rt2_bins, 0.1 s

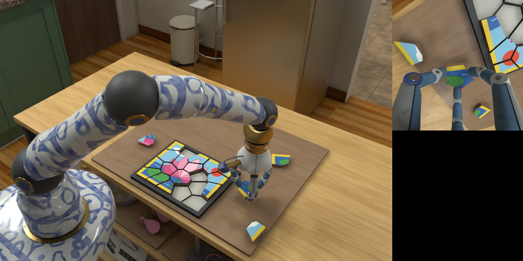R 419 -357 61, 0 4 -100, 83 55 3, 45, tips 0 -31 146, 27 16 146, -26 14 146. Base. Camera -230 -684 828, 62 48 -62, 60 -80 -2

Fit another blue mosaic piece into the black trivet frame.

0 117 147 128 132 127 137 201 128 128 128 128 128 128 128 128 128 128 128 128
